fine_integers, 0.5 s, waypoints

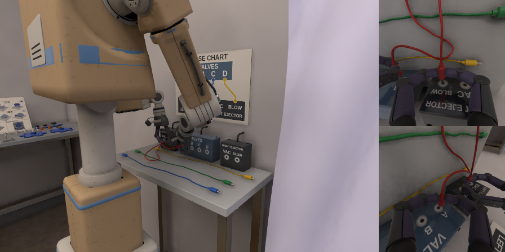R 398 111 945, 26 68 -69, -9 73 68, 7, tips 0 -12 129, 0 12 130. L 392 202 943, 9 -13 -99, -11 98 -14, 7, tips 0 12 129, 0 -12 130. Base. Camera -220 -663 1257, 65 73 -21, 75 -67 0
39816,11108,94512,189,26548,10707,717,0,-1220,12906,0,1156,12989,39180,20164,94287,-1758,30471,-2132,728,0,1192,12912,0,-1195,12961,0,0,0

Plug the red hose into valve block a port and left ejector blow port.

39819,11090,94519,207,26553,10718,0,0,-918,12805,0,556,12789,39181,20177,94281,-1775,30467,-2127,0,0,478,12505,0,83,12257,37,0,-3
